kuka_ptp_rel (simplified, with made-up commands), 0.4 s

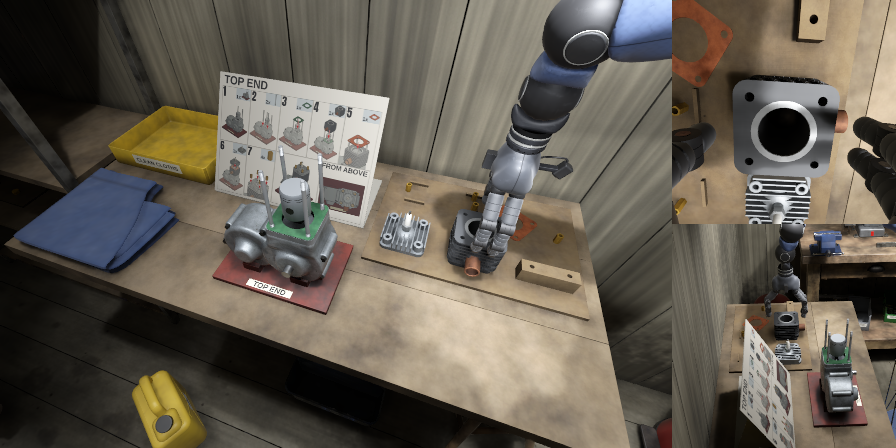R joints 122 38 -122 122 -67 15 -3, 646 -187 119, -1 1 -100, -99 12 1, 120, tips 0 -72 177, 15 70 178, -15 71 178. Torso joints 611. Base. Camera 133 11 606, 66 15 -74, 21 -98 0

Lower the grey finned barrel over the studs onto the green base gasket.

PTP_REL {A1 -2.30, A2 -0.17, A3 -0.90, A4 0.31, A5 1.41, A6 -3.19, A7 0.84}
GRIP(120.3)
